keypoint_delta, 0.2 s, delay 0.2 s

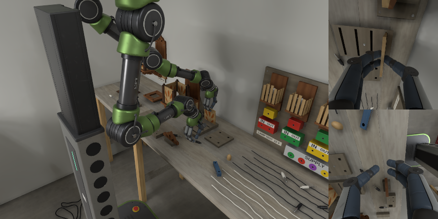R 134 762 1033, 1 100 0, -81 1 -59, 16, tips 0 -17 145, 12 16 146, -12 16 146. L 273 787 1375, 0 100 0, 81 0 59, 0, tips 0 8 145, 12 -10 146, -12 -10 146. Base. Camera 1711, -1 50 87, 100 3 0

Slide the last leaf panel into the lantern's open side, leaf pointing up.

R500500500516500512483500488t500490500i500510500m500510500 L497464505501499483510499486t500481489i500515493m500515493 B500500500
